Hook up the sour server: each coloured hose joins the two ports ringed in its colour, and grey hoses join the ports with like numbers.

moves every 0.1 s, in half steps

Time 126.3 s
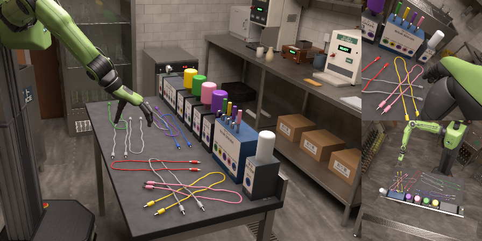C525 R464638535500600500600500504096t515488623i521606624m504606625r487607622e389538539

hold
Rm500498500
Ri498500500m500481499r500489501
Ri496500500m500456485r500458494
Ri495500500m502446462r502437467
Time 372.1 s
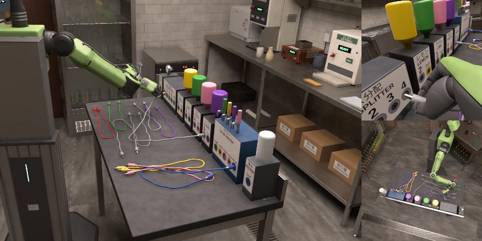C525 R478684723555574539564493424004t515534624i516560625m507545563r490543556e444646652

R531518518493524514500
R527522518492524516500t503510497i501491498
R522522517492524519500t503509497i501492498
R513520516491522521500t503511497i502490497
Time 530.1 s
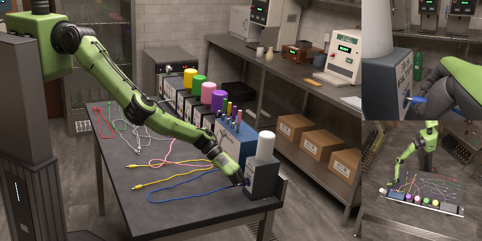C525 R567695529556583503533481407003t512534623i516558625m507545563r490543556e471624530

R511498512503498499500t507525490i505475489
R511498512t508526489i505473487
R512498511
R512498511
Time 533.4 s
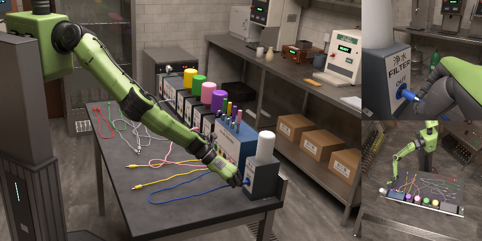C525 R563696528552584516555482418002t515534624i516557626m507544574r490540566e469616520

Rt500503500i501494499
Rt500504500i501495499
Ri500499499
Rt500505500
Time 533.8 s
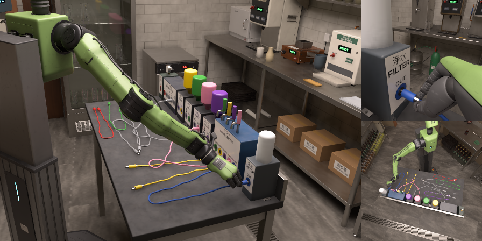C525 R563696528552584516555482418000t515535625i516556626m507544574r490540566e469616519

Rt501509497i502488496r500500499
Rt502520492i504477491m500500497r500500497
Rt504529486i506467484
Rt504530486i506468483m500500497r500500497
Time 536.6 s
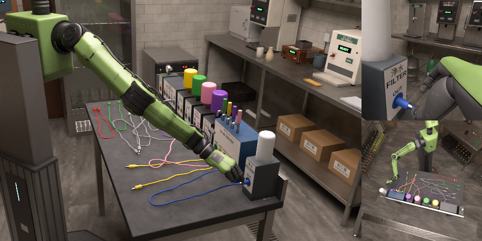C525 R561688527556582508551473418018t515524625i515571625m506543573r490540566e471610517

R462440518483506486500t500501500m500501501
R458444542486508486500m500501501
R456448559490512486500
R456448569493514488500
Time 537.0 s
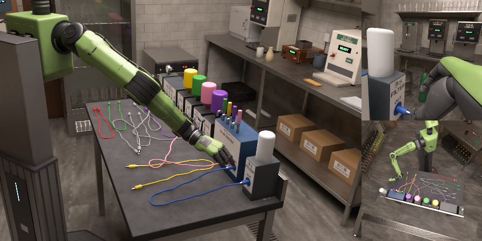C525 R552675536565576496541460418017t515524625i515570625m506543574r490540566e475601517

R457446572495514489500
R461448563497512493500
R467456550499510494500
R481476528
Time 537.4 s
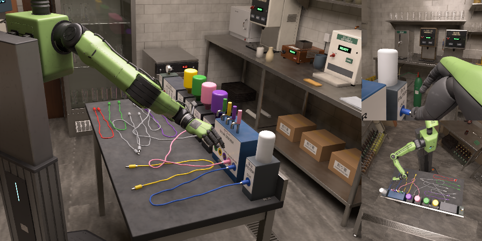C525 R544665548568573489532457416017t515524625i515570625m506543574r490540566e476604519

R494492508500502500500
hold
hold
hold
Rt500496501i500505502
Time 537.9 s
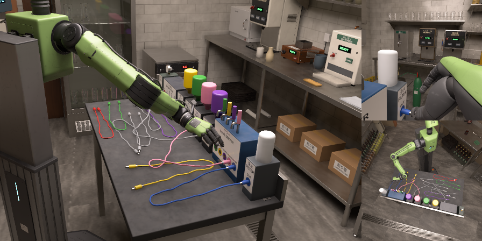C525 R544665548567573488532457416017t515524625i515570625m506543574r490540566e476604519

Rt499485501i499516502
Rt500473500i500527500
R500500500t500470498i500528497
Rt501478497
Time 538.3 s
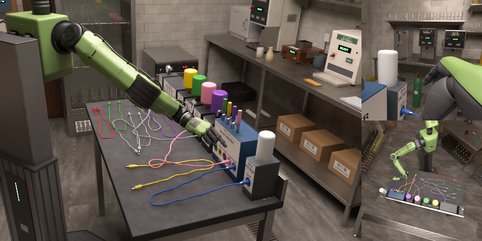C525 R544665548567573488532457416057t515499626i515598626m506544574r490540566e476604519

hold
hold
hold
Rt500503501i500496501
Rt500511501i500488501
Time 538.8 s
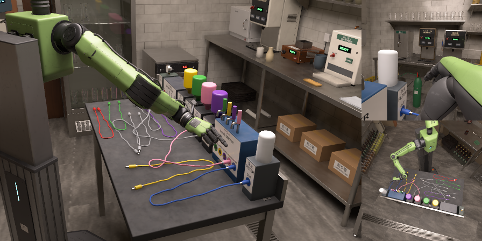C525 R544665548567573488532457416070t515489623i515604624m506544574r490540566e476604519

Ri500488501
Rt500511500i500487495
Rt500509496i500487487
Rt500511489i501488483
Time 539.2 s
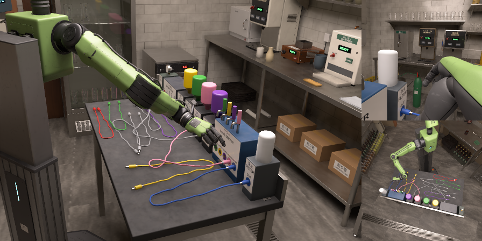C525 R544665548567573488532457416045t516504624i515584620m506544574r490540566e476604519

Rt500512483i501491488
Rt500510486i501491495
Rt501512492i501490499
Rt501510498i501489500
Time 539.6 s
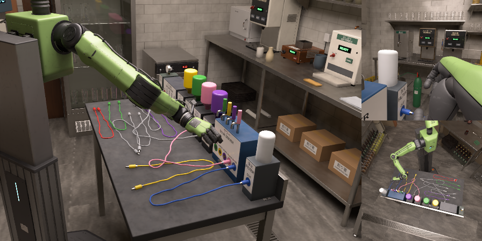C525 R544665548567573488532457416024t516518607i517571608m506544574r490540566e476604519

Rt502511499i501495500
Rt501507500i501496500
Rt500505500
Rt499496500i500498499
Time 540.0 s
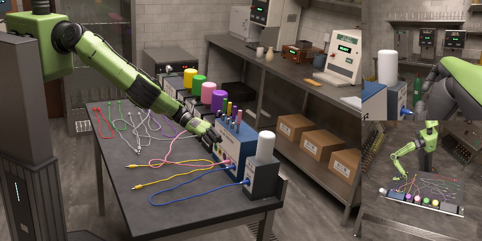C525 R544665548567573488532457416010t518529607i518564608m506543574r490540566e476604519

Rt500501498i501492497m500500498r500501499
Rt500501500i499500500m500500501r500500501
Rt501506498i501495498m500500499r500500499
Rt500502501i499503502m500500501r500500501
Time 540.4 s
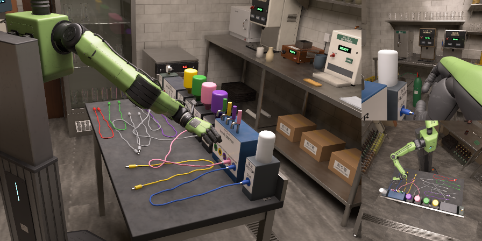C525 R544665548567573488532457416007t517530606i518561607m506543574r490540566e476604519

hold
Rt500499501i499503501
hold
hold
hold
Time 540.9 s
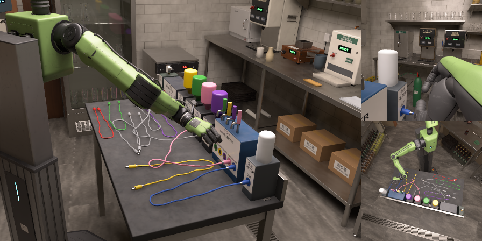C525 R544665548567573488532457416007t517531606i518563608m506543574r490540566e476604519

B497500505
B488500518
R499498502 B477499534
B467499543
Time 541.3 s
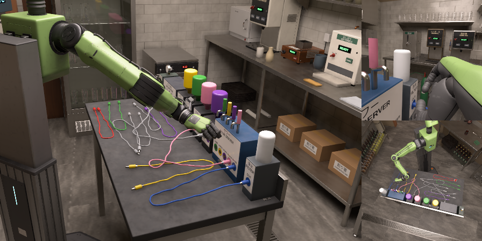C525 R543665560568573495540457419007t518531606i518563608m506543574r490540566e477604523

B462499546
B461499550
B465500547
R502502504 B473500536
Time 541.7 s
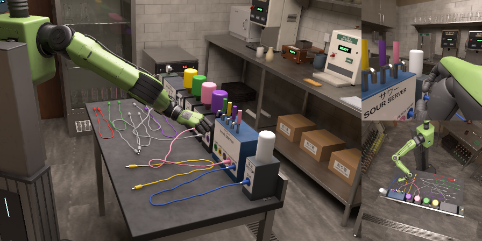C525 R536665572568573506552457426007t517531606i518563608m506543574r490540566e477604527

B484501521
B492501504
R502502501 B487501490
B474502479
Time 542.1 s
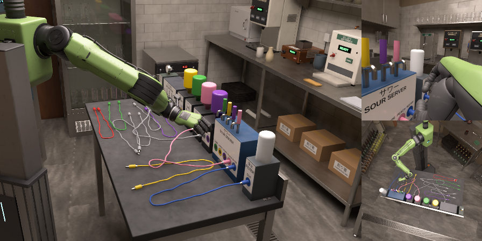C525 R535665571568573506553457427007t518531606i518563608m506543574r490540566e476604524

B465502470
B468502472
R496498492 B480502483
R501500510
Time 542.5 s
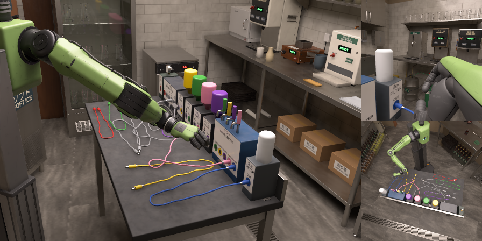C525 R531665541569573502547458423007t518531606i518563608m506543574r490540566e470604503

hold
hold
hold
hold
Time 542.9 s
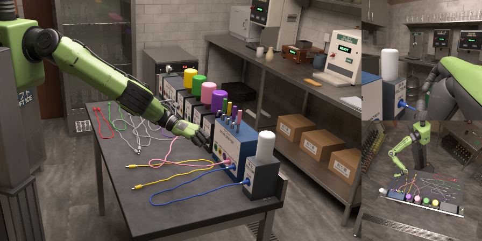C525 R532665545568573502548457423007t518531606i518563608m506543574r490540566e470604503

hold
hold
hold
hold
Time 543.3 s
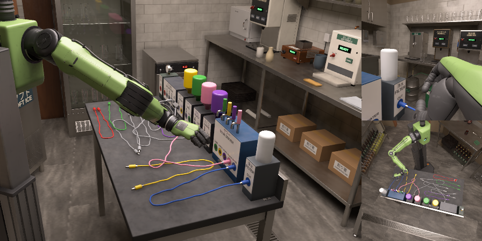C525 R532665545568573502548457423007t518531606i518563608m506543574r490540566e470604503

B500500500
R499504497
R500518500e500518500
R499536502e500536500
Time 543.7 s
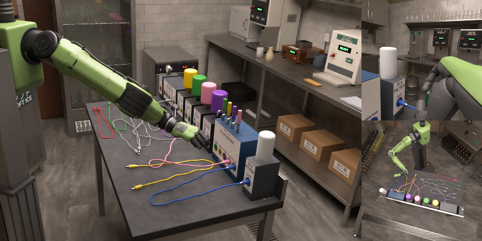C525 R532668545568573502548457423007t518531606i518563608m506543574r490540566e470606503

R501550503e500546500
R501554503e498550499
R499550502e498548499
R499544502e500544500
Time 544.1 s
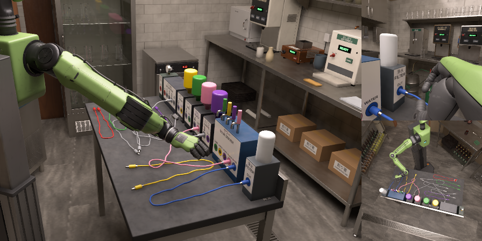C525 R532679545568574502548458423007t518531606i518563608m506543574r490540566e470617503

R499534502e502538501
R499520502e502524501
hold
hold
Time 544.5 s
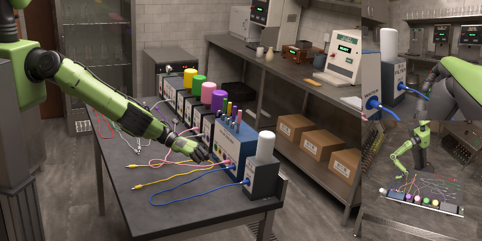C525 R532683545568573502548457423007t518531606i518563608m506543574r490540566e470622503

hold
hold
R503502521504502505500
R505504547509504511500
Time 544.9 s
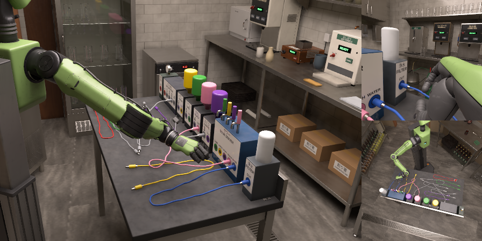C525 R532683548567575503548460422007t518531606i518563608m506543574r490540566e470624504

R507504569512502515500
R507502584514500519500
R507508591516498520500
R508518589517498521500
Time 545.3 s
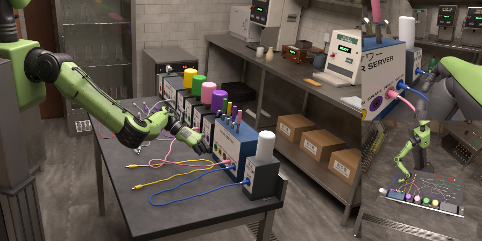C525 R533685567555583511552476418007t518531606i518563608m506543574r490540566e467638513

R506538567514496519500
R502558540512494515500
R500560514511496509500
R499548502507498507500
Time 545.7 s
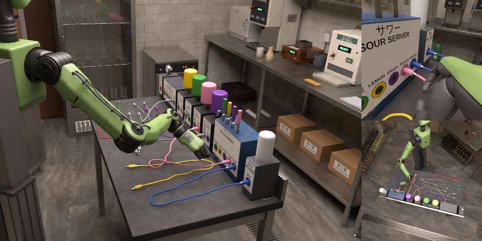C525 R534696575546587520556489418007t518531606i518563608m506543574r490540566e463647521

R497526501
R499508502
hold
R498500499
